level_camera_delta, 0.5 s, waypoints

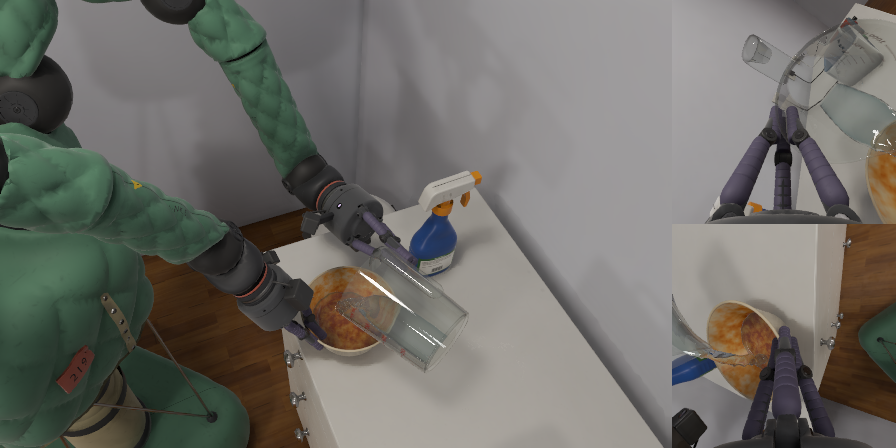R -27 827 425, 54 83 -12, -61 29 -73, 7. L 101 680 473, 61 -11 -79, -62 55 -56, 7. Camera 880, 0 78 62, 100 -1 0

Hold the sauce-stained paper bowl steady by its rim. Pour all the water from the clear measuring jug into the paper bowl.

R500502500500500500493 L489498509490500490493
